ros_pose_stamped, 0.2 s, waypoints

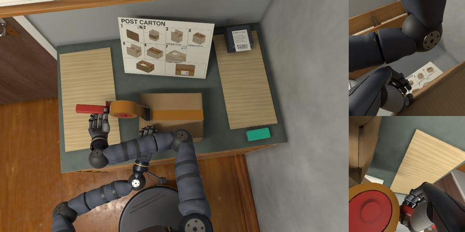R 619 -101 1019, 87 -50 5, 23 31 -92, 18, tips 14 28 124, 21 60 124, 4 62 126, -13 65 121, -27 65 109. L 459 -249 959, 66 -59 -47, -35 31 -88, 7, tips 16 -39 122, 21 -61 125, 4 -61 125, -12 -63 122, -28 -65 109. Base. Camera 263 -237 2034, 20 -11 -97, -45 -89 0
right_pose: {position: {x: 0.6192, y: -0.1014, z: 1.0193}, orientation: {x: -0.223, y: 0.653, z: -0.545, w: 0.476}}
right_gripper: {position: 0.0175}
right_thumb: {thumb_x: 0.0144, thumb_y: 0.0282, thumb_z: 0.1243}
right_index: {index_x: 0.0210, index_y: 0.0598, index_z: 0.1240}
right_middle: {middle_x: 0.0042, middle_y: 0.0617, middle_z: 0.1257}
right_ring: {ring_x: -0.0132, ring_y: 0.0647, ring_z: 0.1207}
right_little: {little_x: -0.0271, little_y: 0.0651, little_z: 0.1094}
left_pose: {position: {x: 0.4592, y: -0.2493, z: 0.9590}, orientation: {x: -0.351, y: 0.783, z: -0.468, w: 0.211}}
left_gripper: {position: 0.0070}
left_thumb: {thumb_x: 0.0158, thumb_y: -0.0392, thumb_z: 0.1221}
left_index: {index_x: 0.0209, index_y: -0.0612, index_z: 0.1247}
left_middle: {middle_x: 0.0041, middle_y: -0.0613, middle_z: 0.1248}
left_ring: {ring_x: -0.0121, ring_y: -0.0626, ring_z: 0.1217}
left_little: {little_x: -0.0280, little_y: -0.0650, little_z: 0.1090}
base: {forward: 0.0000, left: 0.0000, turn_left: 0.000}

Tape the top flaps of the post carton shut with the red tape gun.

right_pose: {position: {x: 0.6307, y: -0.0789, z: 0.9921}, orientation: {x: -0.271, y: 0.635, z: -0.571, w: 0.443}}
right_gripper: {position: 0.0023}
right_thumb: {thumb_x: 0.0244, thumb_y: 0.0621, thumb_z: 0.1103}
right_index: {index_x: 0.0210, index_y: 0.0577, index_z: 0.1232}
right_middle: {middle_x: 0.0049, middle_y: 0.0521, middle_z: 0.1212}
right_ring: {ring_x: -0.0130, ring_y: 0.0605, ring_z: 0.1195}
right_little: {little_x: -0.0287, little_y: 0.0582, little_z: 0.1082}
left_pose: {position: {x: 0.4591, y: -0.2501, z: 0.9569}, orientation: {x: -0.351, y: 0.783, z: -0.468, w: 0.212}}
left_gripper: {position: 0.0180}
left_thumb: {thumb_x: 0.0148, thumb_y: -0.0282, thumb_z: 0.1251}
left_index: {index_x: 0.0209, index_y: -0.0624, index_z: 0.1259}
left_middle: {middle_x: 0.0041, middle_y: -0.0619, middle_z: 0.1253}
left_ring: {ring_x: -0.0121, ring_y: -0.0625, ring_z: 0.1217}
left_little: {little_x: -0.0279, little_y: -0.0649, little_z: 0.1090}
